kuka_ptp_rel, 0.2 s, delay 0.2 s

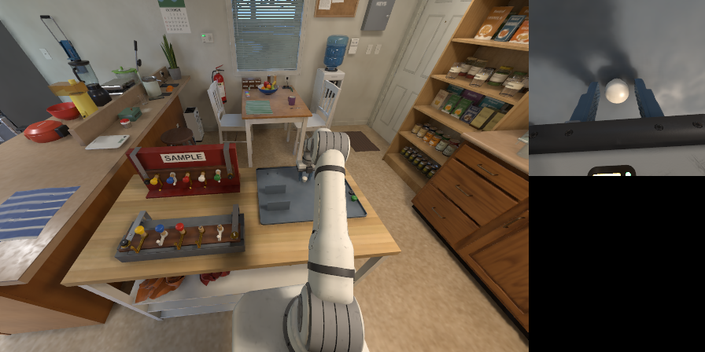R joints 15 58 69 0 53 -15, 715 -179 27, 0 0 -100, -1 -100 0, 45. Torso joints 554. Base. Camera 7 140 731, 73 -9 -68, -12 -99 0

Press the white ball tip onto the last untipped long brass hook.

PTP_REL {A1 0.00, A2 0.08, A3 -0.13, A4 -0.01, A5 0.07, A6 0.00}
GRIP(4.8)
